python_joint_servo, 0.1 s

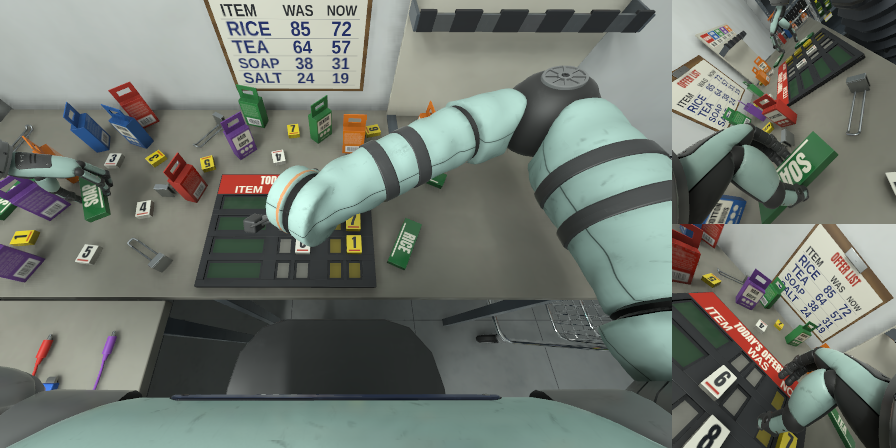R joints 93 24 -84 120 87 -123 158, 393 47 85, 5 0 -100, 100 -1 5, 48, tips 13 8 105, 18 69 106, 3 70 106. L joints 40 101 -56 87 163 -65 -68, 423 484 76, 1 1 -100, -46 89 0, 32, tips 13 -13 105, 17 -58 105, 3 -58 105. Torso joints 220. Base. Head 0 54. Camera 140 3 503, 45 0 -89, 0 -100 0
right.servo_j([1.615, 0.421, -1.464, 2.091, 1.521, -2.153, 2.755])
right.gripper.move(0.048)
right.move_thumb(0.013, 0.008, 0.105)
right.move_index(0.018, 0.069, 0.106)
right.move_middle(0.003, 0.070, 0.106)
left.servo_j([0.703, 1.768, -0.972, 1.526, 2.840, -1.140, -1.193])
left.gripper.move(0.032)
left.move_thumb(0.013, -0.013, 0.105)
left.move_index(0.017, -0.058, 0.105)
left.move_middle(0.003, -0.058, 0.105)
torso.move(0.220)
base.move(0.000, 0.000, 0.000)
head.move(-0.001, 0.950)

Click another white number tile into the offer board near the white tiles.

right.servo_j([1.566, 0.576, -1.385, 2.070, 1.474, -2.060, 2.550])
right.move_thumb(0.013, 0.009, 0.105)
left.servo_j([0.715, 1.764, -0.956, 1.631, 2.852, -1.313, -1.302])
left.gripper.move(0.018)
left.move_thumb(0.015, -0.037, 0.099)
left.move_index(0.017, -0.041, 0.100)
left.move_middle(0.003, -0.051, 0.102)
